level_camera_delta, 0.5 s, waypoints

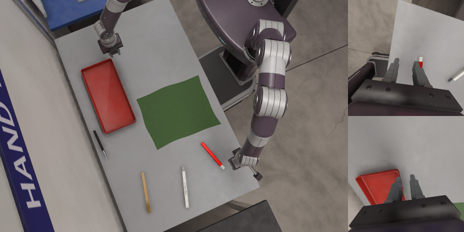R -292 1372 610, 0 100 0, 92 0 40, 24. L 257 1380 110, 0 100 1, -89 1 -47, 38. Base. Camera 1462, -1 98 22, 100 1 0

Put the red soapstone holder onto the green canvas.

R500500501 L430496522499480500500
